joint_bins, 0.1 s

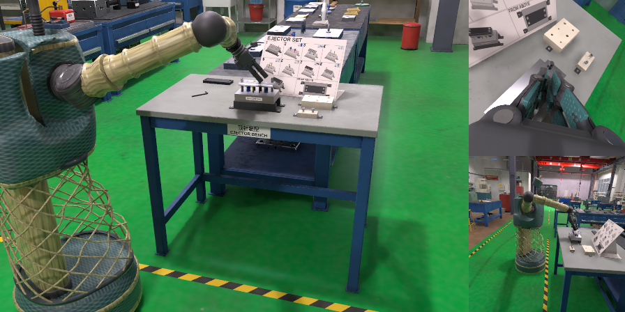R joints 126 49 50 104 69 72 92, 855 -378 152, 52 -37 -77, -58 -82 0, 10. Torso joints 552. Base. Camera -621 -1765 706, 62 66 -42, 72 -69 -3

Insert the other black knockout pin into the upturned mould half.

128 128 128 128 128 128 128 0 128 128 128 128
